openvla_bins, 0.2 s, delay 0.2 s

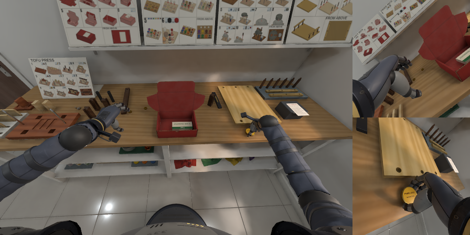R 465 86 753, 0 67 74, 58 -60 55, 49, tips 15 11 125, 21 76 125, 4 76 125, -13 69 121, -28 71 109. L -244 9 562, 8 25 97, -16 96 -23, 81, tips 15 1 124, 21 -95 125, 4 -94 125, -12 -95 122, -27 -96 107. Base. Head 0 48. Camera 1471, 0 -67 -74

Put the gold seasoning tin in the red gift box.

128 118 116 128 128 128 92 128 128 128 128 128 128 128 128 128 128 128 128 128 128 128 128 128 128 128 128 128 215 128 128 128 128 128 128 128 128 128 128 128 128 128 128 128 128 128 128 128 128
